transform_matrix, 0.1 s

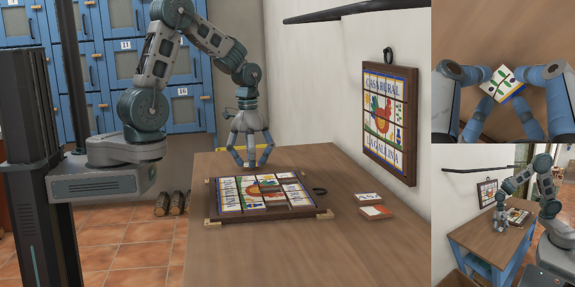R 471 45 847, 0 0 -100, 100 -3 0, 46, tips 0 -33 158, 33 0 157, 0 32 157, -33 0 157. Base. Camera 354 -1337 1224, 1 97 -22, 100 -3 -8
matrix: 0.029 1.000 -0.002 0.471 1.000 -0.029 -0.003 0.045 -0.003 -0.002 -1.000 0.847; gripper: 0.046; thumb: 0.000 -0.033 0.158; index: 0.033 0.000 0.157; middle: 0.000 0.032 0.157; ring: -0.033 0.000 0.157
base: 0.000 0.000 0.000

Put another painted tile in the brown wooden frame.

matrix: 0.028 1.000 -0.003 0.471 1.000 -0.028 -0.003 0.045 -0.003 -0.003 -1.000 0.847; gripper: 0.031; thumb: 0.000 -0.021 0.158; index: 0.022 0.000 0.157; middle: 0.000 0.021 0.157; ring: -0.021 0.000 0.157
